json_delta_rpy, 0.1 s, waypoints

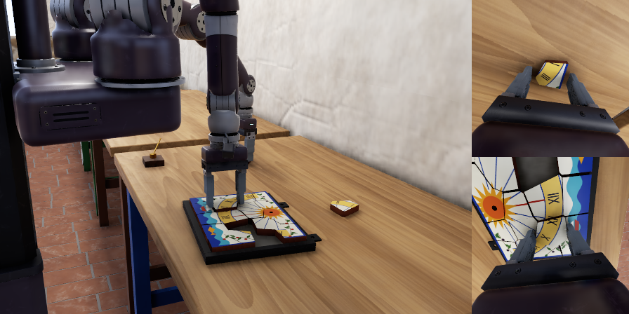R 305 9 44, -2 -7 -100, -98 20 0, 61. L 548 359 26, 0 0 -100, -9 100 0, 70. Base. Camera -136 -828 431, 47 84 -29, 87 -49 1

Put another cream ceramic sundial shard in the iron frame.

{"right": {"position": {"x": 0.0, "y": -0.1, "z": 0.4}, "rotation": {"roll": 0.6, "pitch": -0.3, "yaw": 0.0}, "grip": 0.51}, "left": {"position": {"x": 0.4, "y": 0.7, "z": 0.3}, "rotation": {"roll": 0.0, "pitch": -0.2, "yaw": -0.3}}, "base": {"forward": 0.1, "left": 0.0, "turn_left": 0.0}}
